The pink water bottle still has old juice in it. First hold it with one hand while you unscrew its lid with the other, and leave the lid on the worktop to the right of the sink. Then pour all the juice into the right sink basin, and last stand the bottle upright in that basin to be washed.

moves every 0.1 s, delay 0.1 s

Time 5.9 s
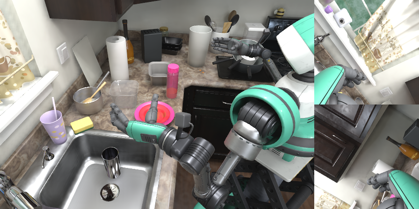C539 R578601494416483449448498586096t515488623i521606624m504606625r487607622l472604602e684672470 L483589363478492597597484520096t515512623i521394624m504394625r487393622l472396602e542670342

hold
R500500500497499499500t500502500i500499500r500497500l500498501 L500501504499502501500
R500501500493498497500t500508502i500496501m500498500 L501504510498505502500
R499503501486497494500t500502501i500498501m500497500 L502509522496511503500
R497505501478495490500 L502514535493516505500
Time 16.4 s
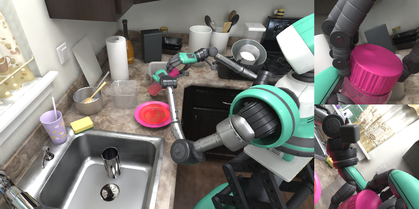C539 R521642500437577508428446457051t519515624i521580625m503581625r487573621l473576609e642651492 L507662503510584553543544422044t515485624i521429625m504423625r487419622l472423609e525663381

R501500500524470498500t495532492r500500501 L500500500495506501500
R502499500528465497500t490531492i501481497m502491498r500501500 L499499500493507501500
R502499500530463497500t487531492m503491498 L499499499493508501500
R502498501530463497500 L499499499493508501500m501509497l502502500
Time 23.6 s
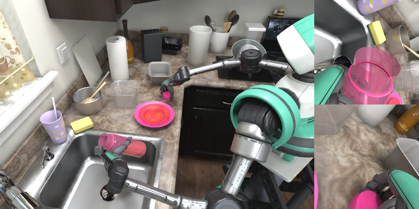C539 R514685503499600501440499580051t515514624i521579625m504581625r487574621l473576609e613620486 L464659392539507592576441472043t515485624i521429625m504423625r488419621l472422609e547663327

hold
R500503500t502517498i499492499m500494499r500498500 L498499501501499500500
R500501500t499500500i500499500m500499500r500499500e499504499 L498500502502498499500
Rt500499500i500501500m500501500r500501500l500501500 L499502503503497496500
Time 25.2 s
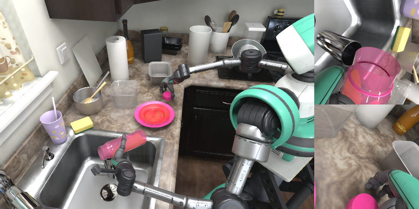C539 R514678503499600501441499581084t515499624i521595625m504602625r487595622l472596607e615618488 L460665397505473596542413474043t515485624i521429625m504423625r488419621l472422609e553668330

R516463504501515512500e522481520 L497504501506495488500
R520470505501518515500m500498500e522484519 L496503501506495488500
R520477505501519516500e521491516 L495503500506495488500
R520482505501520516500 L495502499507495488500
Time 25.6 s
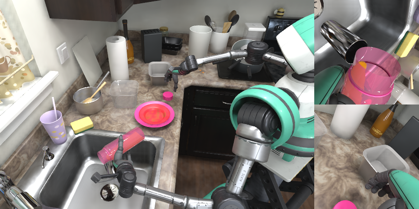C539 R520663505480598505461488591080t515499625i521594625m504595625r487595622l472596607e625611496 L458666397493465593529410468043t516485624i521429625m504424626r487419622l472422609e554669332

R519486504501519515500 L495503499507496488500
R518487503501518514500 L494503498508496488500
R516489503501516513500 L493503497509495487500
R512492503501512510500 L493503497510495486500
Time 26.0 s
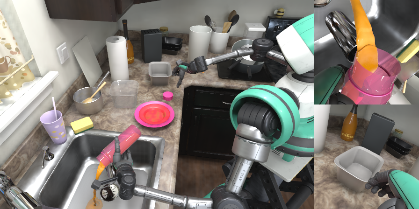C539 R527656507461591515491480598080t515499625i521594625m504595625r487595622l472596607e630611500 L455667396479457588514410459043t516485624i521429625m504424626r487419622l472422609e554671334

R508495502501508506500 L493503496510495486500
L493502496509496488500
L494502496507497491500
R500500500500500500500 L496500498505498494500
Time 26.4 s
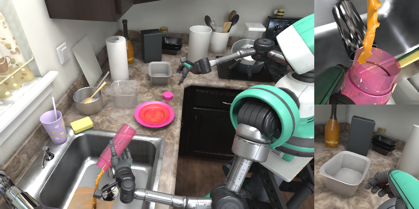C539 R530654507456588520502479598080t515499625i521594625m504595625r487595622l472596607e631612500 L451668394465451580500415448043t516485624i521429625m504424626r487419622l472422609e554672336

L498500498503499497500
hold
hold
L501499500500500500500
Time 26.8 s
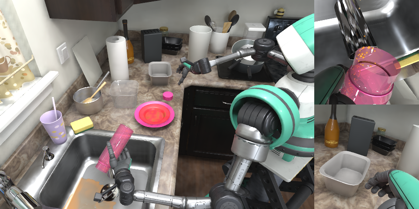C539 R530654507456588520502479598080t515499625i521594625m504595625r487595622l472596607e631612500 L450668393462449577498417444043t516485624i521429625m504424626r487419622l472422609e554672336

hold
L500500500
hold
hold
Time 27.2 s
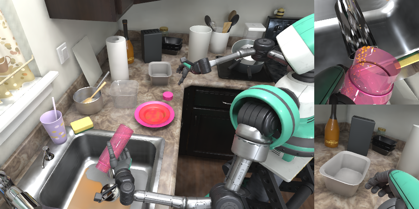C539 R530654507456588520502479598080t515499625i521594625m504595625r487595622l472596607e631612500 L450668393462449577498417444043t516485624i521429625m504424626r487419622l472422609e554672336

hold
hold
hold
L501498500
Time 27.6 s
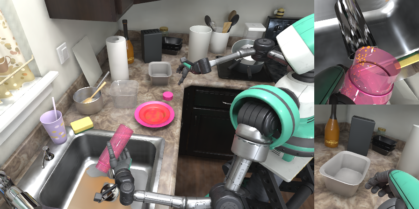C539 R530654507456588520502479598080t515499625i521594625m504595625r487595622l472596607e631612500 L450668393462449577498417444043t516485624i521429625m504424626r487419622l472422609e554672336

hold
L501499499
hold
hold
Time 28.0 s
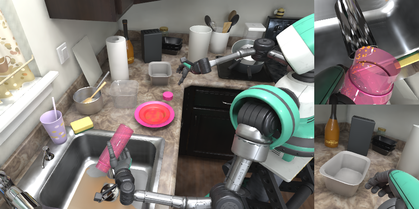C539 R530654507456588520502479598080t515499625i521594625m504595625r487595622l472596607e631612500 L450668393462449577498417444043t516485624i521429625m504424626r487419622l472422609e554672336

hold
hold
hold
hold
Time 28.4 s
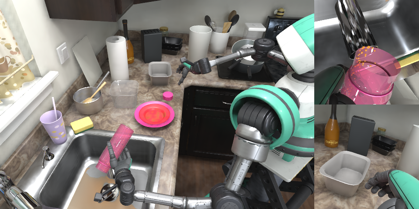C539 R530654507456588520502479598080t515499625i521594625m504595625r487595622l472596607e631612500 L450668393462449577498417444043t516485624i521429625m504424626r487419622l472422609e554672336

hold
hold
hold
L498500501498498502500
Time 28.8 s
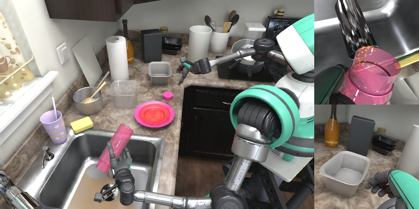C539 R530654507456588520502479598080t515499625i521594625m504595625r487595622l472596607e631612500 L450668393462449577498417444043t516485624i521429625m504424626r487419622l472422609e554672336

L495501501496497505500
L489502498491496509500
L481502495487495513500
L474501490482497517500
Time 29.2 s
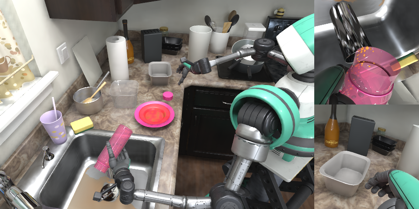C539 R530654507456588520502479598080t515499625i521594625m504595625r487595622l472596607e631612500 L447669393463453580509412452043t516485624i521429625m504424626r487419622l472422609e552672336

L469500485479500519500
L468499483478502519500
L470500485478502518500
L473502487478502518500
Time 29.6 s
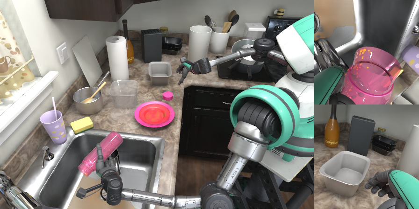C539 R530654507456588520502479598080t515499625i521594625m504595625r487595622l472596607e631612500 L434670388475469592535409479043t516485624i521429625m504424626r487419622l472422609e540665335

L475503488478502519500
L477503488478501519500
L480505489477501519500
L482506491477501519500e491489496
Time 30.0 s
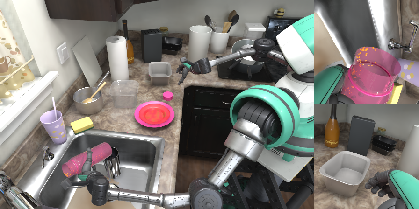C539 R530654507456588520502479598080t515499625i521594625m504595625r487595622l472596607e631612500 L424672383483494598560420506043t516485624i521429625m504424626r487419622l472422609e533659334

L483507493478501519500e493491497
L486509494478501519500
L488510496478502519500
L490511497478502519500
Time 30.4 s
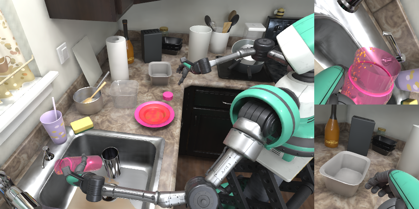C539 R530654507456588520502479598080t515499625i521594625m504595625r487595622l472596607e631612500 L417677380483521596580446526043t516485624i521429625m504424626r487419622l472422609e531656334

L492513498478502518500
L495514499478501519500
L497515500479501519500
L499518501479502519500
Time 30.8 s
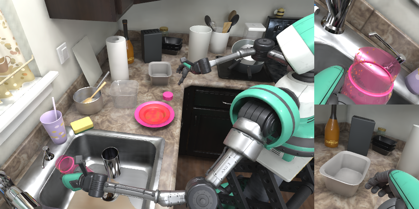C539 R530654507456588520502479598080t515499625i521594625m504595625r487595622l472596607e631612500 L413684379475546586591481536043t516485624i521429625m504424626r487419622l472422609e533658334

L500521502480502518500
L501528502485501513500
L501535501492500507500
L501534500497500503500
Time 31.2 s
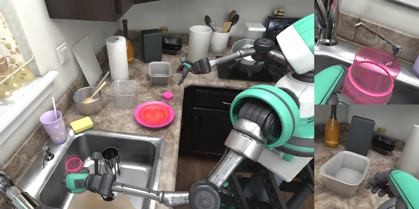C539 R530654507456588520502479598080t515499625i521594625m504595625r487595622l472596607e631612500 L413694379466559574593509535043t516485624i521429625m504424626r487419622l472422609e535661335

L501529499
L500521499
L500515500
L500511500
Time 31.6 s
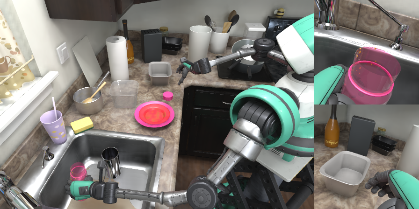C539 R530654507456588520502479598080t515499625i521594625m504595625r487595622l472596607e631612500 L413707379465559572593513535043t516485624i521429625m504424626r487419622l472422609e534663340

L500509500
hold
hold
L502508500
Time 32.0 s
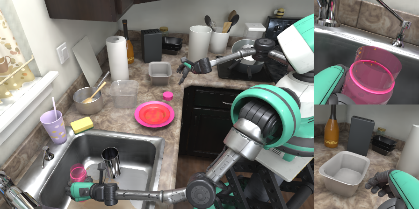C539 R530654507456587520502479598080t515499625i521594625m504595625r487595622l472596607e631612500 L412708379464559572593514535043t518485624i522429625m504424626r487419622l472422609e533664342

hold
Lt498468493i499517496r500504500l501501500
hold
hold
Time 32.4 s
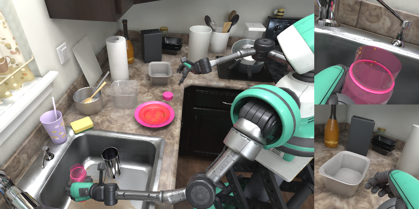C539 R530654507456587520502479598080t515499625i521594625m504595625r487595622l472596607e631612500 L412708378464559572593514535043t518485624i522429625m504424626r487420622l472422609e533664342

L499506498502500497500t498479497i499511498m500507499r500503500l500501500
L497504496504500496500t499495500i500503500m500502500r500501500l500501500
L497502496504500496500t500501500i500499500m500499500r500499500l500499500
L498501497503500497500t500501500i500499500m500498500r500498500l500498500
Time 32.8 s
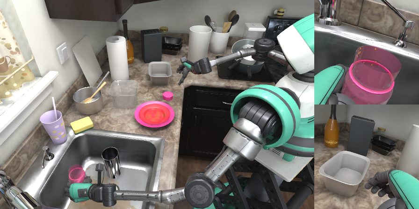C539 R530654507456588520502479598080t515499625i521594625m504595625r487595622l472596607e631612500 L411708377466558574593509535045t519487624i522428625m504424626r487420622l472423609e532663343

L499500498502500499500t499500500i500498500m500498500r500497500l500497500
Lt499501500i500498500m500497500r500497500l500497500
Lt498505500i500490500m500493500r500494500l500494500
Lt497512500i500482500m500488499r500489500l501491500
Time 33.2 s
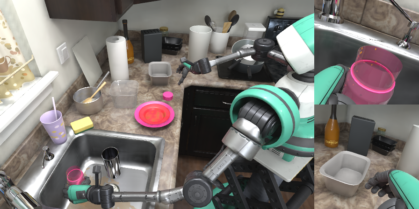C539 R530654507456588520502479598080t515499625i521594625m504595625r487595622l472596607e631612500 L411708377467557575593507536051t519489624i522425625m504420626r487416622l472419609e531663343

Lt497517500i499479499m500485499r500485500l501488498
Lt498514500i499487500m500486500r500487500l500489497
Lt499506500i500493500r500494500l499491496
L501499500t499500500r500500499
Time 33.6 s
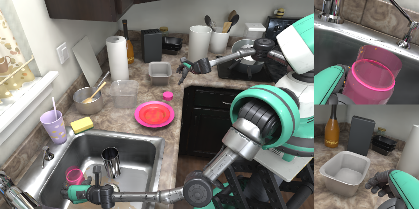C539 R530654507456588520502479598080t515499625i521594625m504595625r487595622l472596607e631612500 L411708377467557576593507536086t516505624i521403625m504405625r487401622l473406607e531663343

L503496497
L505491493r500501500
L507480486
L510470481l500497499e512485465
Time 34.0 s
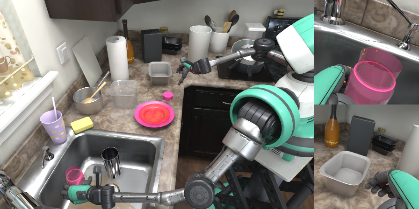C539 R530654507456588520502479598080t515499625i521594625m504595625r487595622l472596607e631612500 L412706375467557575593507536089t515505624i521401625m504401626r487401622l472404606e534662338

L511460479e513480461
L511453479
L509449481
L507447483501500500500
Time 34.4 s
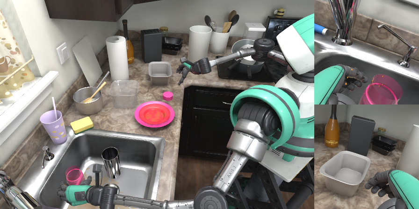C539 R530654507456588520502479598080t515499625i521594625m504595625r487595622l472596607e631612500 L417688366467557575593507536089t515505624i521401625m504401626r487401622l472401605e539653322

L506446485
L505447486
L504452489
L503459491e501487491
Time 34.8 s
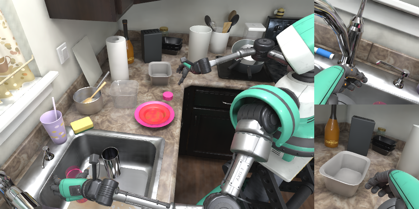C539 R530654507456588520502479598080t515499625i521594625m504595625r487595622l472596607e631612500 L419666360467557575593507536089t515505624i521401625m504401626r487401622l472401605e542648316

L502470494e500490494
L502481497
hold
L500498500
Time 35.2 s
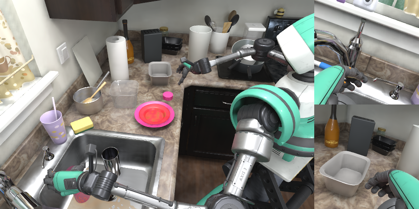C539 R530654507456588520502479598080t515499625i521594625m504595625r487595622l472596607e631612500 L420654358467557575593507536089t515505624i521401625m504401626r487401622l472401605e542645314

hold
hold
hold
hold
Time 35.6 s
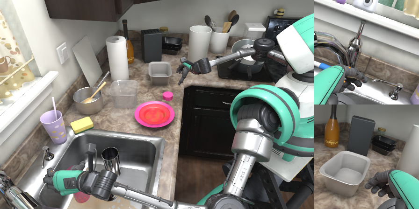C539 R530654507456588520502479598080t515499625i521594625m504595625r487595622l472596607e631612500 L420654358467557576593507536089t515505624i521401625m504401626r487401622l472401605e542645315

hold
hold
hold
hold
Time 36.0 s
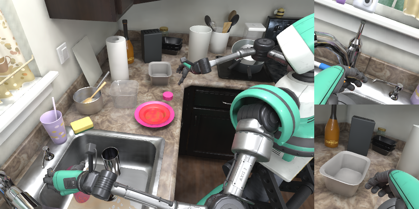C539 R530654507456588520502479598080t515499625i521594625m504595625r487595622l472596607e631612500 L420654358467557576593507536089t515505624i521401625m504401626r487401622l472401605e542645315

hold
hold
hold
hold
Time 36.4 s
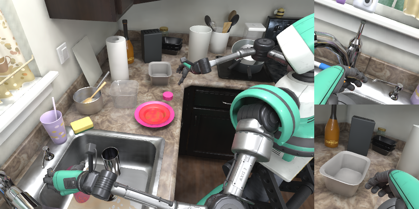C539 R530654507456588520502479598080t515499625i521594625m504595625r487595622l472596607e631612500 L420654358467557576593507536089t515505624i521401625m504401626r487401622l472401605e542645315

hold
hold
hold
hold
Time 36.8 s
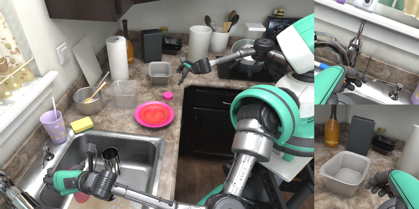C539 R530654507456588520502479598080t515499625i521594625m504595625r487595622l472596607e631612500 L420654358467557576593507536089t515505624i521401625m504401626r487401622l472401605e542645314

done
